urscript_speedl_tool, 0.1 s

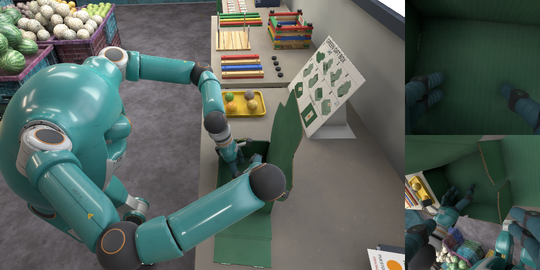R 96 610 553, -5 73 68, -37 62 -69, 93, tips 0 -55 145, 12 55 146, -12 54 146. L 102 769 745, 36 93 2, -7 4 -100, 72, tips 0 45 145, 12 -44 146, -12 -45 146. Base. Camera 790, -2 63 78, 100 4 0

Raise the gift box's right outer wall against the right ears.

speedl(in_tool([0.023, 0.048, -0.028, -0.30, 0.27, -0.59]), a=5) # right
rq_move(66) # right
set_thumb([0.000, 0.000, 0.000]) # right
set_index([0.000, 0.000, 0.000]) # right
set_middle([0.000, 0.000, 0.000]) # right
speedl(in_tool([0.000, 0.000, 0.000, 0.00, 0.00, 0.00]), a=5) # left
rq_move(108) # left
set_thumb([0.000, 0.000, 0.000]) # left
set_index([0.000, 0.000, 0.000]) # left
set_middle([0.000, 0.013, 0.003]) # left
set_base([0.000, 0.000, 0.00])
